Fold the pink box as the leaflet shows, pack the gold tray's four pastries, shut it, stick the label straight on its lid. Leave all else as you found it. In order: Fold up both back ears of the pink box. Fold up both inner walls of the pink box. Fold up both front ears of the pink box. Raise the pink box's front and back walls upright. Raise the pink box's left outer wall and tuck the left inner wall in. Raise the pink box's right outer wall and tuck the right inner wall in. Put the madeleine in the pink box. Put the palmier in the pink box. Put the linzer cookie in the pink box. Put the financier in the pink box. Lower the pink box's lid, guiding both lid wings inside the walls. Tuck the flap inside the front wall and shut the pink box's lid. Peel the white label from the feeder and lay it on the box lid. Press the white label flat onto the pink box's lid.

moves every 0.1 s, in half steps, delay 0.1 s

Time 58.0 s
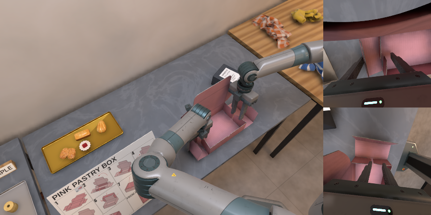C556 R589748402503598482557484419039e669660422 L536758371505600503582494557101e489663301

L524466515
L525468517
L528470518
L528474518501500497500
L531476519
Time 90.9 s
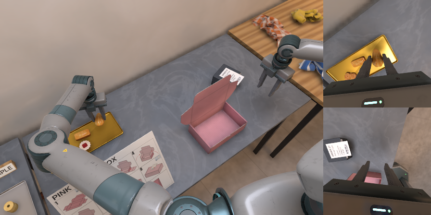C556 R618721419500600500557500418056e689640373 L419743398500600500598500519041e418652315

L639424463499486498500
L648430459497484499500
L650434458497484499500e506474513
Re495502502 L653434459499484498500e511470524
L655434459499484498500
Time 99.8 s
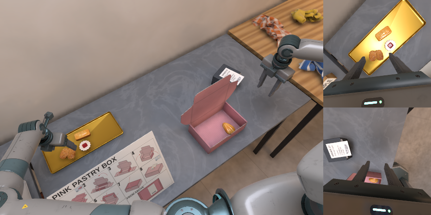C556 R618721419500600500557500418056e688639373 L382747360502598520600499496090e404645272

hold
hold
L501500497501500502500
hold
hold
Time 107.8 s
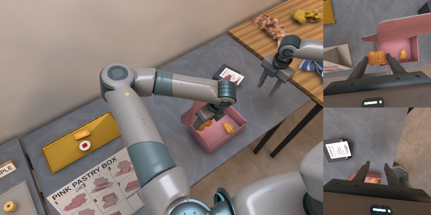C556 R619721419500600500557500418056e688639373 L541718375487598517582501557071e464634360

L548612597e563574522
L523604580
L502590558
L491576533
L490570516
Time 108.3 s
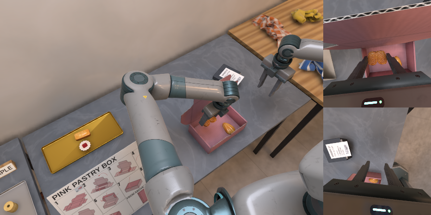C556 R619721419500600500557500418056e688639373 L549738390488598516582501557071e477647365

L491574504
L492580497
L493584494e508552494
L493580494
L493568494
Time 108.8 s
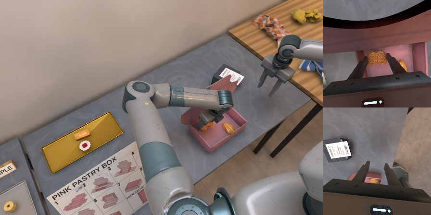C556 R619721419500600500557500418056e689639373 L548753391488598517582500557071e477658363

L496550495
L497532497
L498520496500500500509
hold
hold
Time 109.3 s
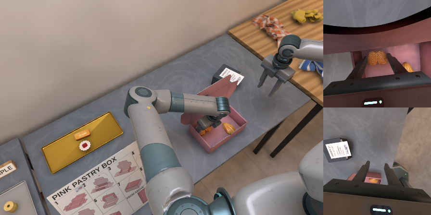C556 R619721419500600500557500418056e689639373 L547762391488598517582500557080e478664362

hold
hold
L497498499
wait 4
L495498498
hold
hold
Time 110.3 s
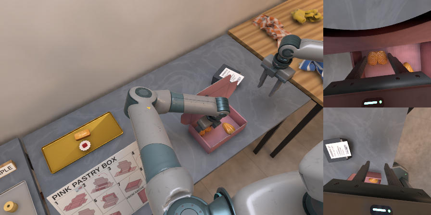C556 R619721419500600500557500418056e689639373 L547762391488598517582500557080e478664362

hold
hold
L499468498
L500434500
L502386499e487426510
L499354492e480406509
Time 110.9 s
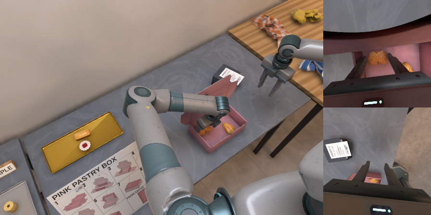C556 R619721419500600500557500418056e689639373 L547759391488598517582500557080e477662363

L491338471499500498500e470398502
L479338444497500497490e455400492
L467350412494500496500e440406483
L452364394491500495500
L428378394491500495500
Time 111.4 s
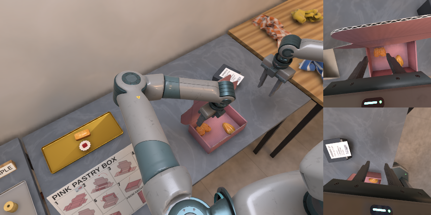C556 R619721419500600500557500418056e689639373 L545730385490598516582499557070e470643362

L401390411492500497500
L371408442
L344428472496500500500e356452396
L332456501
L325482522
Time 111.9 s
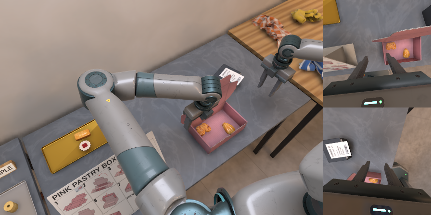C556 R619721419500600500557500418056e689639373 L526709370492599513582499557070e448630350

L327508541
L330528551
L330542551e418528401
L329548544
L328552523501502502500
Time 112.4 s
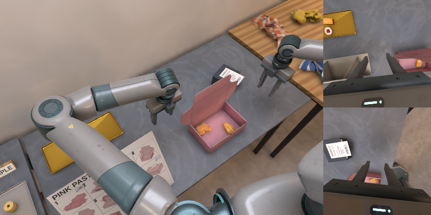C556 R618721419500600500557500418056e689640373 L493710378493599511582500557070e425632327

L326554504
L327556486e442530392
L327556477e450524393
L329558472e456520397
L329558472
